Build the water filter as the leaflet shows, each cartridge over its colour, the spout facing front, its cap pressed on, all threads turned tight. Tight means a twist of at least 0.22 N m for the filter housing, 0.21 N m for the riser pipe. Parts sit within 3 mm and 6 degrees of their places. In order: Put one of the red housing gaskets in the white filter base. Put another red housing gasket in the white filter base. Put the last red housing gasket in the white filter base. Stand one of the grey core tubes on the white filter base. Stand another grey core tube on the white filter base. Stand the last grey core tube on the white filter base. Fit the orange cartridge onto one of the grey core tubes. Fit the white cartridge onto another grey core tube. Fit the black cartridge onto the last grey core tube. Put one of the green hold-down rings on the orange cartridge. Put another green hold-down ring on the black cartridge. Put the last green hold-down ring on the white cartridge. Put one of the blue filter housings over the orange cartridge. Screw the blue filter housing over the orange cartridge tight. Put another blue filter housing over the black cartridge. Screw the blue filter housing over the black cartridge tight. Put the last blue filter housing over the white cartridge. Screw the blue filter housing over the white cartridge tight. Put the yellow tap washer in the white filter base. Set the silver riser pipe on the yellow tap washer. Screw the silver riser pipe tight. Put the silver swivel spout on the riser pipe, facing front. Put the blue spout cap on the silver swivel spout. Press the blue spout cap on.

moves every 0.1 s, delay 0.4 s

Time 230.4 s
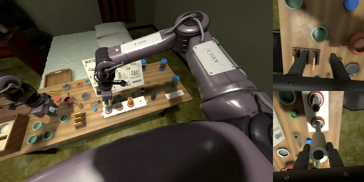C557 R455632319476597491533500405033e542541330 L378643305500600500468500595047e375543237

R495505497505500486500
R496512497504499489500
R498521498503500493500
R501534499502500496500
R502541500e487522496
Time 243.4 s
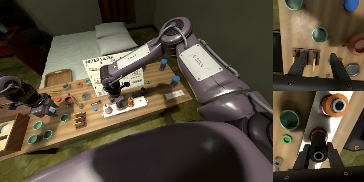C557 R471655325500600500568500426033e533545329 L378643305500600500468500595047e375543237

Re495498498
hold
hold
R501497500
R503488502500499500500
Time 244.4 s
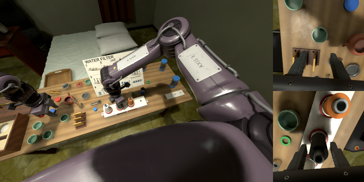C557 R472653325500600500569500427047e535541329 L378643305500600500468500595047e375543237

R528510538500488500500
R524526534500489500500e509517505
R522536530500491500500e508532507
R520539527500492500500e506535506
R517535521501493500500e500530503
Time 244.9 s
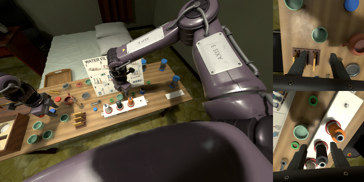C557 R483641342500600500581500441050e547534330 L378643305500600500468500595047e375543237

R512525515501495500500e501524503
R507513507501497501500e502515501
Re501507500
hold
hold
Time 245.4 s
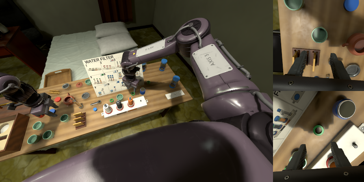C557 R493660357501600500589499455050e550549332 L378643305500600500468500595047e375543236

R501519500
R501537500
R502534499
R501519499
R501511498
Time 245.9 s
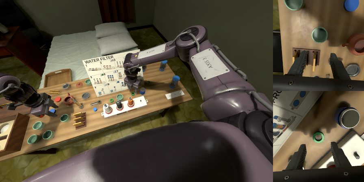C557 R494663358500600500590500456050e550553332 L378643305500600500468500595047e375543237

R501507499
R501503499
hold
R501500499500500500477
hold
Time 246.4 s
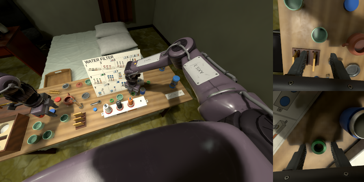C557 R494677358500600500590500456050e547561331 L378643305500600500468500595047e375543237

hold
R502499500
hold
R501499499500500500493
R501499499
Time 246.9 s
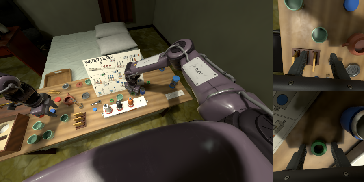C557 R494678358500600500590500456040e546561331 L378643305500600500468500595047e375543237

hold
hold
R501489499
R501478499
R501468500e505480502
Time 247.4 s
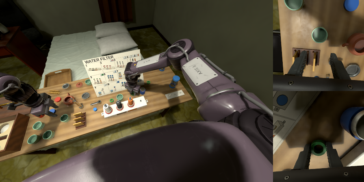C557 R494678358500600500590500456031e546561331 L378643305500600500468500595047e375543237

R502463497500502500500e507476502
R500459487500510500500e512477501
R499458476499518500500e515479500
R498457473499522500500
R498459471500524500500
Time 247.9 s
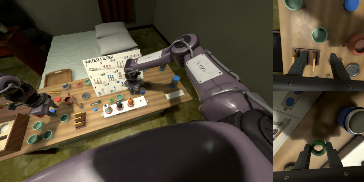C557 R494667358500600501590500456031e550552332 L378643305500600500468500595047e375543237

R497466465500528500500
R496475461499531500500
R496488465499529500500
R498499472499524499500
R499502484499514500500
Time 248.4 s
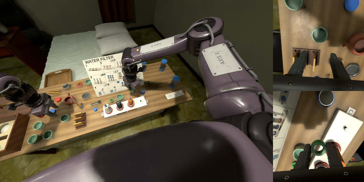C557 R493645345499600501567501426031e559543332 L378643305500600500468500595047e375543237

hold
R502500499
hold
R502500499500500501500
R502502499498500507500e519502499
